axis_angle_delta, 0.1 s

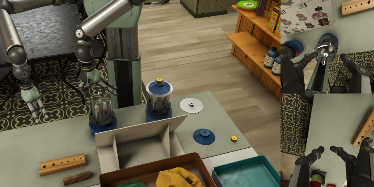R 532 -353 203, 0 0 -100, 75 66 0, 15, tips 0 -17 145, 23 96 135, 0 16 147, -23 103 129. L 487 -53 284, -1 8 -100, 6 -99 -8, 62, tips 0 45 145, 23 -103 129, 0 -34 147, -23 -100 132. Base. Camera 1528 268 1146, -77 -8 -63, -8 100 -2

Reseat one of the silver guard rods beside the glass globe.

right position: 0.0 0.0 0.0; rotation: -0.72 -0.68 0.12 0.1; thumb: 0.0 0.0 0.0; index: 0.0 0.4 -0.4; middle: 0.0 0.1 0.0; ring: 0.0 0.0 0.0
left position: 1.0 -0.2 -1.6; rotation: 0.08 -0.03 -1.00 8.5; gripper: 4.3; thumb: 0.0 -0.9 0.0; index: 0.0 0.0 0.0; middle: 0.0 1.2 0.0; ring: 0.0 -0.2 -0.3
base: 0.0 0.0 0.0
